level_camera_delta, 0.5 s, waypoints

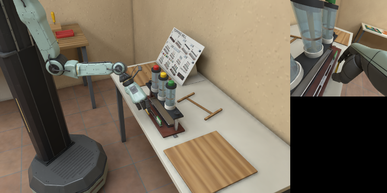R -7 818 1053, 32 94 14, 39 0 -92, 29, tips 19 23 149, 19 88 150, 8 54 76, -13 52 68. Base. Camera 898, -1 58 82, 100 2 0

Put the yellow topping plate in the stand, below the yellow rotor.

R500509501499500500485t501518497i502483497m500500500r500500500 B500500500
